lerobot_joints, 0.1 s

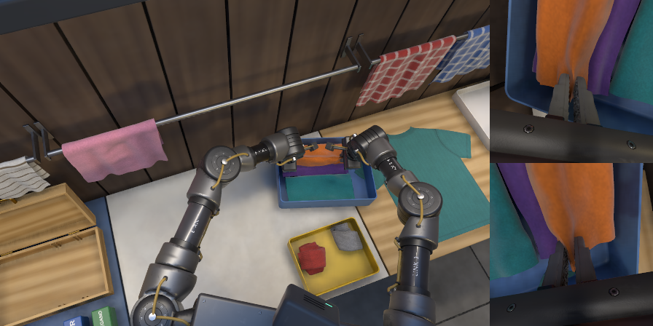R joints 88 11 -109 51 -60 3 29, 721 -177 68, 27 7 -96, 93 23 27, 10. L joints 90 -3 -111 58 -61 -4 76, 673 22 73, 31 -5 -95, -93 -23 -29, 8. Torso joints 696. Camera 82 76 1284, 41 8 -91, 19 -98 0
{"right_j1.pos": 88.4, "right_j2.pos": 11.5, "right_j3.pos": -109.1, "right_j4.pos": 50.8, "right_j5.pos": -59.5, "right_j6.pos": 3.5, "right_j7.pos": 29.2, "right_grip.pos": 9, "left_j1.pos": 90.0, "left_j2.pos": -2.6, "left_j3.pos": -110.9, "left_j4.pos": 57.8, "left_j5.pos": -61.1, "left_j6.pos": -3.6, "left_j7.pos": 75.5, "left_grip.pos": 7, "t1.pos": 695.9}

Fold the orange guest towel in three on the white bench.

{"right_j1.pos": 88.5, "right_j2.pos": 12.1, "right_j3.pos": -108.9, "right_j4.pos": 52.1, "right_j5.pos": -60.0, "right_j6.pos": 3.1, "right_j7.pos": 29.7, "right_grip.pos": 5, "left_j1.pos": 90.0, "left_j2.pos": -2.4, "left_j3.pos": -110.6, "left_j4.pos": 58.7, "left_j5.pos": -61.4, "left_j6.pos": -3.8, "left_j7.pos": 76.1, "left_grip.pos": 5, "t1.pos": 695.9}
